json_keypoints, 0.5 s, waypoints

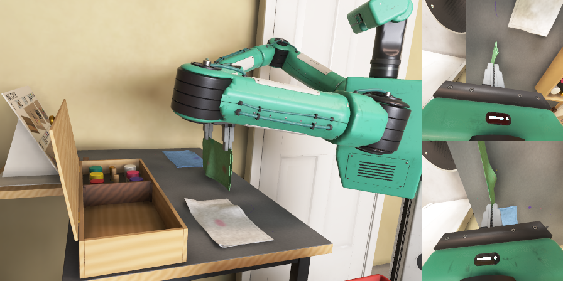R 577 -12 136, -3 -2 -100, 73 68 -4, 2. L 459 113 136, -3 -2 -100, 73 68 -4, 2. Base. Camera 150 1051 351, 35 -91 -20, -93 -37 6
{"right": {"points": [579.6, -9.0, 255.8, 568.5, -19.2, 136.2, 584.6, -4.3, 135.4]}, "left": {"points": [462.6, 116.2, 256.2, 467.5, 120.8, 135.8, 451.4, 105.7, 136.6]}, "base": [0.0, 0.0, 0.000]}

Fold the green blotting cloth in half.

{"right": {"points": [579.8, -9.1, 255.6, 569.4, -18.8, 136.1, 584.1, -5.2, 135.4]}, "left": {"points": [462.7, 116.2, 256.0, 466.7, 120.3, 135.7, 452.1, 106.6, 136.4]}}
